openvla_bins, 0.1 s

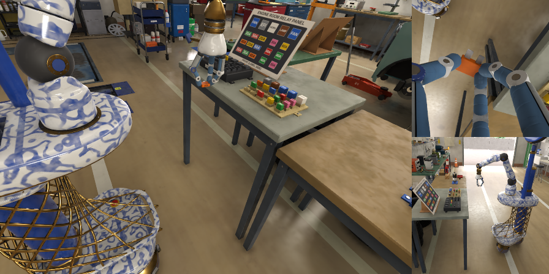R 12 -188 660, -8 77 63, 90 -22 37, 15, tips 0 -36 146, 6 3 146, -4 3 146. Base. Camera 1254, 7 -77 -63

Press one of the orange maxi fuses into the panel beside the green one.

129 125 125 128 128 128 56 128 128 128 128 128 128 128 128 128 128 128 128
